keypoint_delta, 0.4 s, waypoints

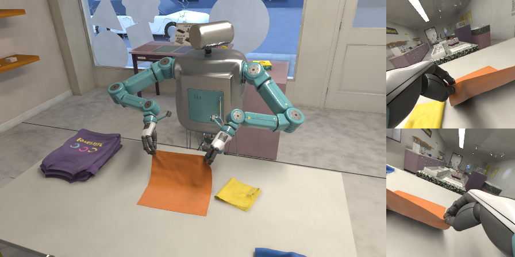R -204 692 1060, 25 89 -38, -42 -25 -87, 0, tips 13 46 122, 21 51 124, 4 53 125. L 35 691 977, -47 88 -9, 22 22 95, 0, tips 15 -51 120, 24 -56 125, 3 -54 124. Base. Camera 1618, -2 48 88, 100 4 0

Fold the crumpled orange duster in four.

R513532540505501511506503510t506527486i498481490m501491495 L514532540504503509503504509t504481489i495522489m501509496
